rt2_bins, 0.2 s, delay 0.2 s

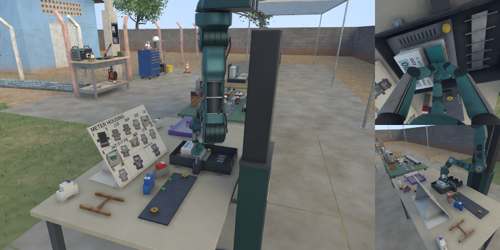R 203 -215 84, 1 -1 -100, -71 70 -1, 0, tips 0 -5 152, 5 3 152, -5 3 152. Base. Camera -189 959 646, 34 -88 -34, -93 -36 0

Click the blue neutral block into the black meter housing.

0 128 128 130 128 128 128 143 128 128 128 128 128 128 128 128 128 128 128 128
